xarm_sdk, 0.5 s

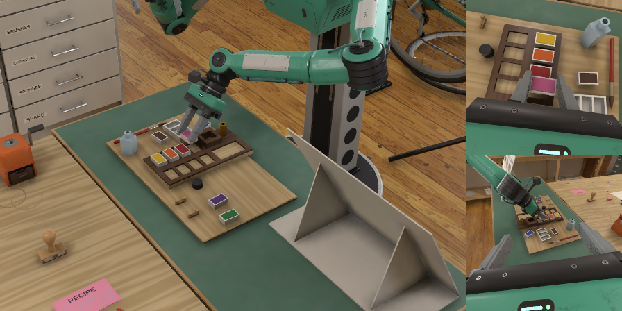R 527 -125 1076, 42 86 -31, 91 -37 19, 110. L 667 176 876, 65 0 -76, -7 -100 -7, 41. Camera 1592 1440 1975, -52 -61 -60, -76 65 0
right.set_servo_cartesian([527.3, -125.2, 1075.5, 147.7, -68.6, 98.2])
right.set_gripper_position(850)
left.set_servo_cartesian([666.7, 176.2, 875.9, -175.1, -40.3, -7.3])
left.set_gripper_position(317)

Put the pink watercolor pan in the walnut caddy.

right.set_servo_cartesian([527.4, -125.5, 1075.4, 147.6, -68.6, 98.3])
left.set_servo_cartesian([658.7, 186.2, 868.5, -175.0, -39.1, -8.4])
left.set_gripper_position(247)
